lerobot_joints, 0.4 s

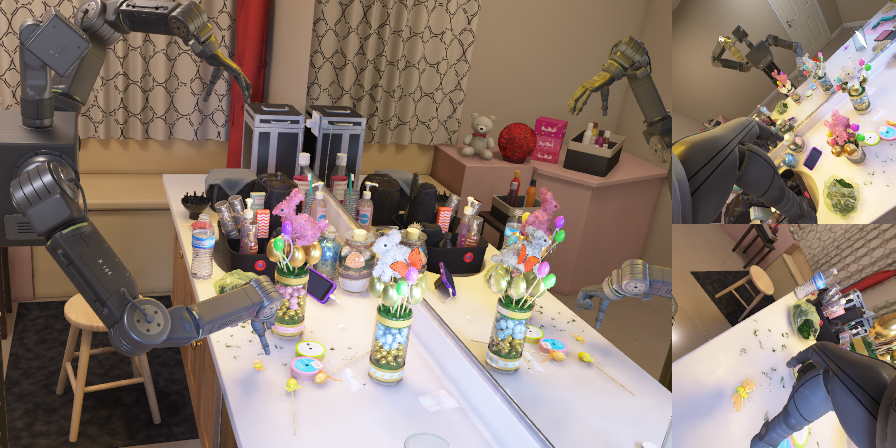R joints 33 33 -41 83 -106 63 106, 535 -135 82, 27 2 -96, -2 100 1, 61, tips 13 -11 103, 13 89 104, 5 37 62, -9 34 56, -18 32 50. L joints 159 34 -124 101 115 -72 56, 470 130 599, 0 0 -100, -100 0 0, 81, tips 13 10 103, 18 -89 104, 3 -89 105, -11 -90 102, -24 -88 86. Torso joints 823. Camera 157 -1580 978, 32 87 -36, 95 -30 10
{"right_j1.pos": 32.9, "right_j2.pos": 32.6, "right_j3.pos": -41.2, "right_j4.pos": 83.1, "right_j5.pos": -106.1, "right_j6.pos": 62.8, "right_j7.pos": 105.7, "right_grip.pos": 75, "right_thumb_x.pos": 12.7, "right_thumb_y.pos": -10.6, "right_thumb_z.pos": 103.2, "right_index_x.pos": 13.0, "right_index_y.pos": 88.8, "right_index_z.pos": 103.9, "right_middle_x.pos": 5.0, "right_middle_y.pos": 36.8, "right_middle_z.pos": 62.4, "right_ring_x.pos": -8.6, "right_ring_y.pos": 33.9, "right_ring_z.pos": 55.6, "right_little_x.pos": -18.1, "right_little_y.pos": 32.4, "right_little_z.pos": 49.8, "left_j1.pos": 159.5, "left_j2.pos": 33.6, "left_j3.pos": -123.6, "left_j4.pos": 101.2, "left_j5.pos": 114.6, "left_j6.pos": -72.4, "left_j7.pos": 55.7, "left_grip.pos": 100, "left_thumb_x.pos": 12.6, "left_thumb_y.pos": 10.3, "left_thumb_z.pos": 103.3, "left_index_x.pos": 17.7, "left_index_y.pos": -89.0, "left_index_z.pos": 104.3, "left_middle_x.pos": 3.3, "left_middle_y.pos": -89.5, "left_middle_z.pos": 105.3, "left_ring_x.pos": -10.5, "left_ring_y.pos": -90.1, "left_ring_z.pos": 102.1, "left_little_x.pos": -23.7, "left_little_y.pos": -87.9, "left_little_z.pos": 85.8, "t1.pos": 822.9}

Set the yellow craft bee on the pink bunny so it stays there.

{"right_j1.pos": 32.6, "right_j2.pos": 31.8, "right_j3.pos": -42.4, "right_j4.pos": 82.3, "right_j5.pos": -107.2, "right_j6.pos": 62.5, "right_j7.pos": 107.0, "right_grip.pos": 75, "right_thumb_x.pos": 12.5, "right_thumb_y.pos": -10.3, "right_thumb_z.pos": 103.3, "right_index_x.pos": 13.8, "right_index_y.pos": 89.0, "right_index_z.pos": 104.3, "right_middle_x.pos": 4.7, "right_middle_y.pos": 36.3, "right_middle_z.pos": 63.1, "right_ring_x.pos": -8.7, "right_ring_y.pos": 33.9, "right_ring_z.pos": 56.1, "right_little_x.pos": -17.9, "right_little_y.pos": 32.4, "right_little_z.pos": 49.7, "left_j1.pos": 159.5, "left_j2.pos": 33.6, "left_j3.pos": -123.6, "left_j4.pos": 101.2, "left_j5.pos": 114.6, "left_j6.pos": -72.4, "left_j7.pos": 55.7, "left_grip.pos": 100, "left_thumb_x.pos": 12.6, "left_thumb_y.pos": 10.3, "left_thumb_z.pos": 103.3, "left_index_x.pos": 17.7, "left_index_y.pos": -89.0, "left_index_z.pos": 104.3, "left_middle_x.pos": 3.3, "left_middle_y.pos": -89.5, "left_middle_z.pos": 105.3, "left_ring_x.pos": -10.5, "left_ring_y.pos": -90.1, "left_ring_z.pos": 102.1, "left_little_x.pos": -23.7, "left_little_y.pos": -87.9, "left_little_z.pos": 85.8, "t1.pos": 822.9}
